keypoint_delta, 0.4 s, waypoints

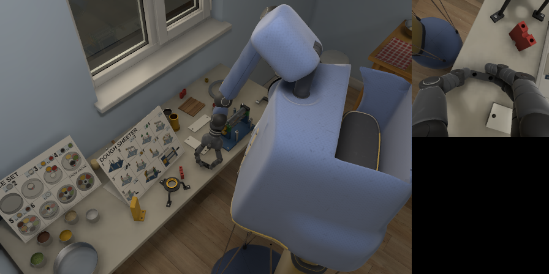R 4 1498 1072, -24 90 -37, -92 -9 38, 38, tips 0 -32 175, 15 18 174, -15 39 178. Base. Camera 1523, 0 77 64, 100 0 0

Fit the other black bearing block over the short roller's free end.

R500496499493499505507501499t500500500i500511503m500490499 B500500500
